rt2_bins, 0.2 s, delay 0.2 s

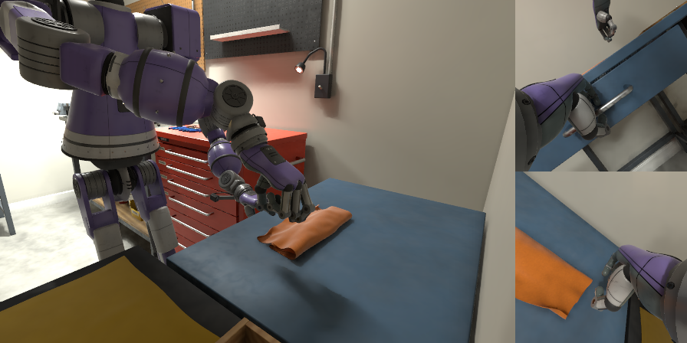R 608 -10 933, 0 0 -100, 100 6 0, 15, tips 18 26 106, 17 68 107, 6 44 74, -10 40 66. L 430 175 773, 62 -13 -77, -76 16 -63, 11, tips 18 -28 107, 18 -66 108, 6 -43 75, -10 -40 67. Base. Camera 865 -380 1156, -62 73 -28, 76 65 1

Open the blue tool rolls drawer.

0 128 128 128 128 128 128 214 128 128 128 128 128 128 128 128 128 128 128 128 128 128 128 128 128 128 224 128 128 128 128 128 128 128 128 128 128 128 128 128 128 128
